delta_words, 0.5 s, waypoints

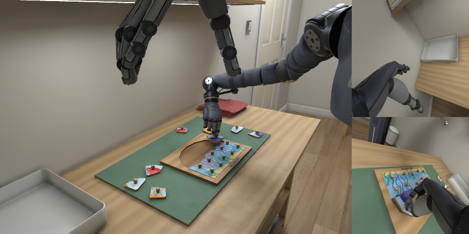R 163 485 1006, -1 100 0, 0 0 -100, 2, tips 15 34 124, 16 57 126, 6 44 66, -10 41 59, -21 41 54. L 8 60 301, 0 100 0, 99 0 12, 96, tips 15 12 123, 21 -106 124, 4 -106 125, -13 -107 122, -28 -104 102. Base. Camera 543, 0 37 93, 100 1 0

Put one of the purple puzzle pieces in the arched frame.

R right 3 down 7 away 2 ccw 1 close 2t501507498i501493498m500500500r500500500l501500500 L right 0 B500500500
